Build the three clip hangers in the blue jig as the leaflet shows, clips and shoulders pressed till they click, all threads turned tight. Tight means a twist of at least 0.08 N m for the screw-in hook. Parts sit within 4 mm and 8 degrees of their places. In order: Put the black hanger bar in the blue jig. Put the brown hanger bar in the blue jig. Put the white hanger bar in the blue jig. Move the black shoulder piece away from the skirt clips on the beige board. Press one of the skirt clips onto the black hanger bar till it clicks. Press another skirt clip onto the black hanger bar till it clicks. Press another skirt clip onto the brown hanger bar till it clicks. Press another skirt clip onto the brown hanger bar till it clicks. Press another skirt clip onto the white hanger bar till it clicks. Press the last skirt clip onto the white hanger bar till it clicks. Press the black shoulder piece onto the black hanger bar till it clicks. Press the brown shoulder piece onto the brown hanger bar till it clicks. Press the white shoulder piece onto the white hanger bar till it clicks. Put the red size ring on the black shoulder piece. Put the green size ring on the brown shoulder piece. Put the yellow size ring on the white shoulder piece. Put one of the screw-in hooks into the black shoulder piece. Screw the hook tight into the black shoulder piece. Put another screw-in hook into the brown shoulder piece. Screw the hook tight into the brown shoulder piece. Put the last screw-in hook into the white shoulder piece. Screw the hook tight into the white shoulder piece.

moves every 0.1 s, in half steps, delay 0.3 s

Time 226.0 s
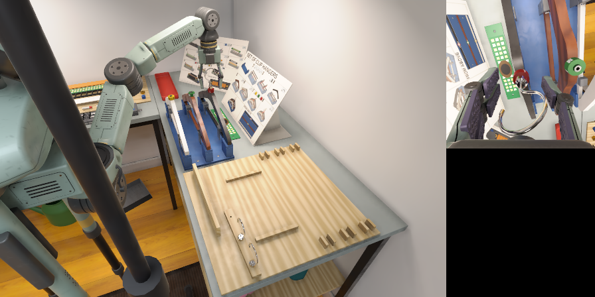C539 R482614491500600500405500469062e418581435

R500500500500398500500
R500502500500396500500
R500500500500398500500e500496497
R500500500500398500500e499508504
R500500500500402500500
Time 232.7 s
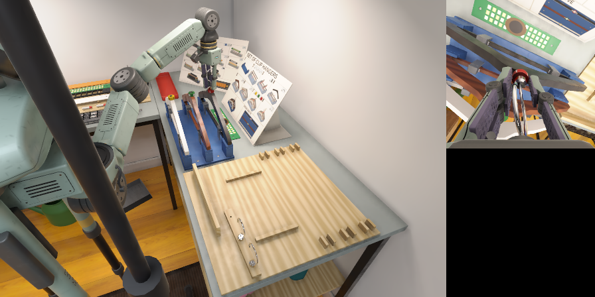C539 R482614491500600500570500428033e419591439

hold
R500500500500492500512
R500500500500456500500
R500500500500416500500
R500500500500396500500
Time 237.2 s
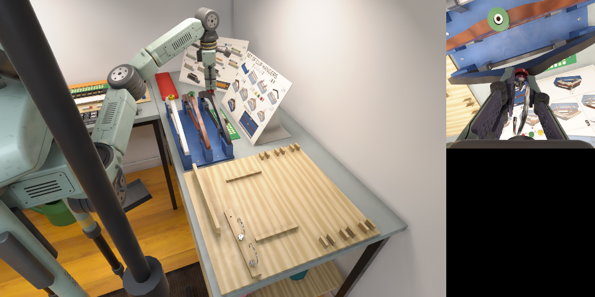C539 R482615491500600500518500598016e418589439

R500500500500604500500
R500500500500606500500
R500500500500606500500
R500500500500606500500
R500500500501604498500
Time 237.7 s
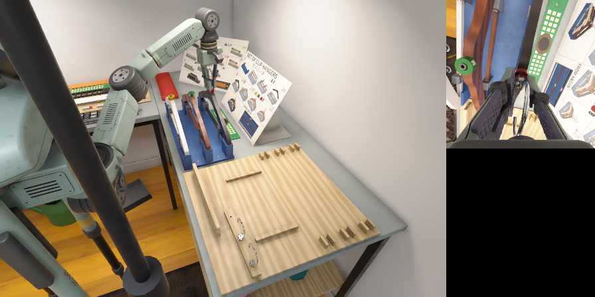C539 R482615491500600500596500528016e419590439

R500500500501606498500
R502500501500598500500
R502500501500560500500
R500500500500522500500
hold
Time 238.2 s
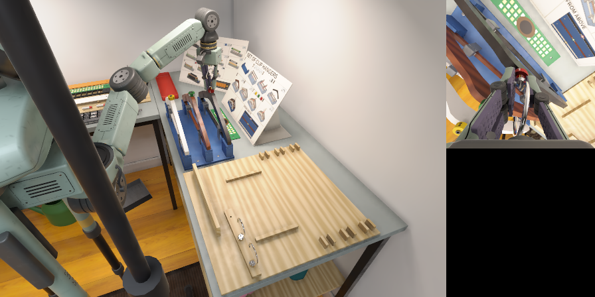C539 R482615491500600500582500442016e419591439

hold
R500500500500500500534
hold
hold
hold
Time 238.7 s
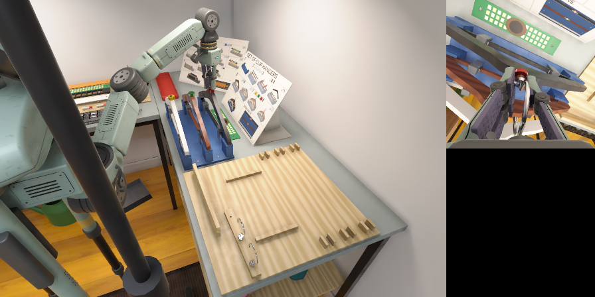C539 R482615491500600500570500428016e419591440

hold
hold
hold
hold
R500500500500492500512
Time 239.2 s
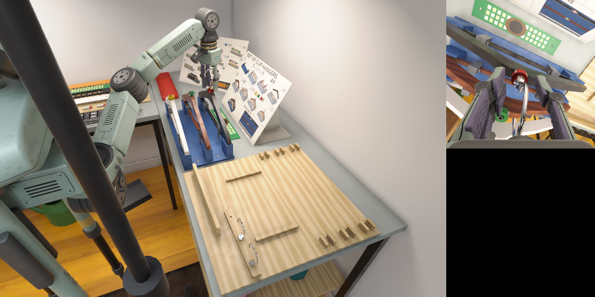C539 R482615491500600500570500428050e419591440

R500500500500458500500
R500500500500422500500
R500500500500404500500
R500500500500402500500
R500500500500404500500
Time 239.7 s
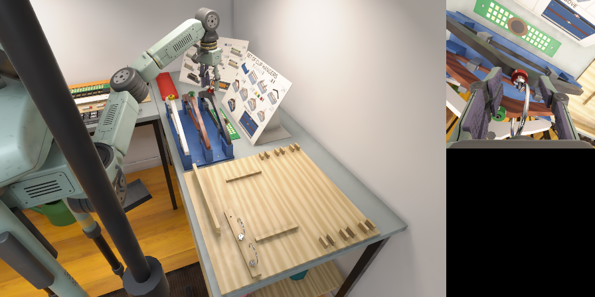C539 R482615491500600500583500445060e419591439

R500500500500404500500
R500500500500400500500
R500500500500402500500
R500500500500404500500
R499500502500402500500e500502500
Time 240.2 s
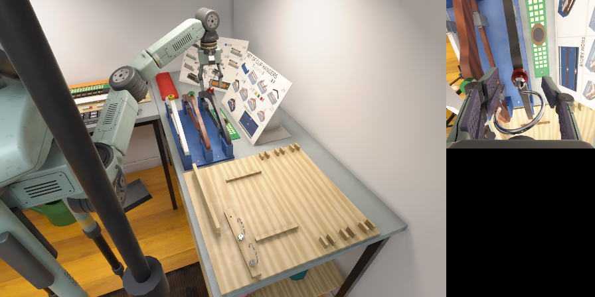C539 R482615491500600500594500534062e418589439

R499500502500400500500
R500500500500402500500
R500498500500404500500
R500500500500402500474
R500500500500402500500
